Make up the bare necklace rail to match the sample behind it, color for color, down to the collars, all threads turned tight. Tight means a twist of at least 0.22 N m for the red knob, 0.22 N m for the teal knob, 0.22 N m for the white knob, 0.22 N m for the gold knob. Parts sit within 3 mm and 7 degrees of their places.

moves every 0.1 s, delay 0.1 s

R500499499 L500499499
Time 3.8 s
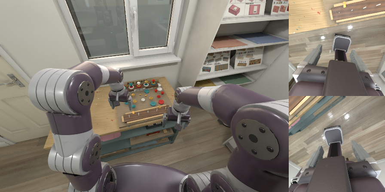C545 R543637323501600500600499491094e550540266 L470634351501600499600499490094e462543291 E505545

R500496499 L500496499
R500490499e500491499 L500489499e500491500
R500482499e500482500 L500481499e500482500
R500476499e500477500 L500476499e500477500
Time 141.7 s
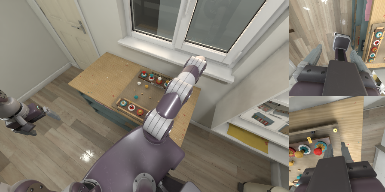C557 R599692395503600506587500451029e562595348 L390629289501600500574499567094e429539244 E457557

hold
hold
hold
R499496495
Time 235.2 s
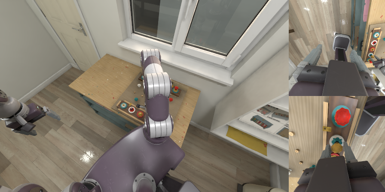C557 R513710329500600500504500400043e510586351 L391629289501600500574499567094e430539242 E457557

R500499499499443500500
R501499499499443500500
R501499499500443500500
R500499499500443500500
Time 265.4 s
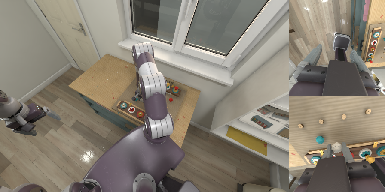C557 R499706360500600501587501451034e501579352 L391629288501600500574499567094e430539242 E457557

R505499466
R504499477
R502500488
hold
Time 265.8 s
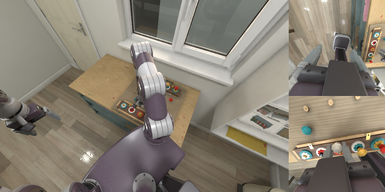C557 R501706350500600500587500451034e500578351 L391629288501600500574499567094e430540242 E457557

hold
hold
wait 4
R496500490
R491501482
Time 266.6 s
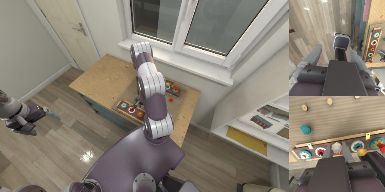C557 R500706350500600500587500451034e499579351 L391629288501600500574499567094e430540242 E457557

R489502478
R489502478
R492501482
R495501489
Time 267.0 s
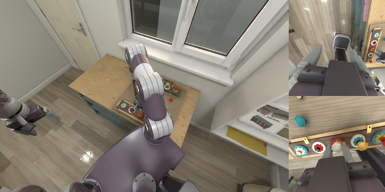C557 R496707341500600500587500451034e492580348 L391629288501600500574499567094e430540242 E457557

R498502494
R499502498
R500503499
R500503499
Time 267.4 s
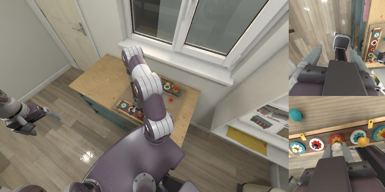C557 R495708339500600500587500451034e490582348 L391629288501600500574499567094e430540242 E457557

R500502499
hold
hold
R501500499500500500504
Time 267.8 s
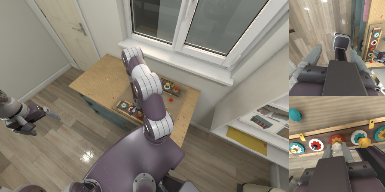C557 R495709339500600500587500451034e490583348 L391629288501600500574499567094e430540242 E457557

R501500499500503500500
R501501499500522500500
R501501499500542500500
R501501499500553500500
